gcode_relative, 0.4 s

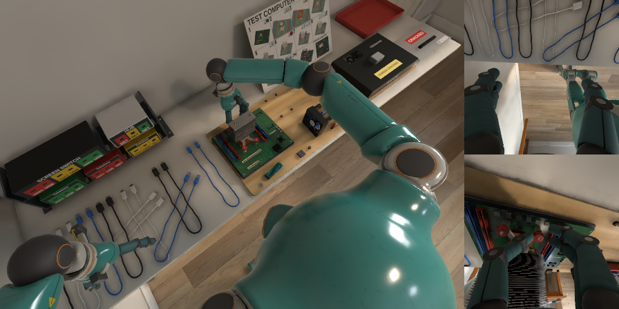R 548 -139 56, -27 -14 -95, 33 -94 5, 23, tips 0 -21 146, 12 19 147, -12 19 147. L 303 384 218, 0 0 -100, 0 -100 0, 126, tips 0 75 145, 12 -74 147, -12 -74 147. Base. Camera 133 149 795, 38 -21 -90, -58 -81 -5

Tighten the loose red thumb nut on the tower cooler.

T1 G91 G1 X9.1 Y-4.9 Z-0.3 A-0.3 B-0.2 C0.2 S10.4
T1 M100 (thumb) 0.0 1.2 -0.1
